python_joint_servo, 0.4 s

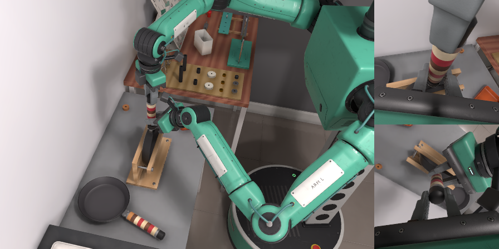R joints 100 8 -98 65 -78 88 -154, 690 15 359, 0 0 -100, -50 87 0, 28. L joints 51 28 -58 103 -146 56 -152, 689 16 257, 66 -49 -57, -59 -80 1, 27. Torso joints 668. Base. Camera 660 837 1145, -8 -66 -74, -100 5 6
right.servo_j([1.749, 0.133, -1.709, 1.131, -1.364, 1.538, -2.683])
right.gripper.move(0.028)
left.servo_j([0.882, 0.483, -1.014, 1.793, -2.549, 0.971, -2.645])
left.gripper.move(0.027)
torso.move(0.668)
base.move(0.000, 0.000, 0.000)

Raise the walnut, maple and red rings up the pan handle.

right.servo_j([1.749, 0.132, -1.709, 1.128, -1.363, 1.540, -2.684])
right.gripper.move(0.043)
left.gripper.move(0.018)
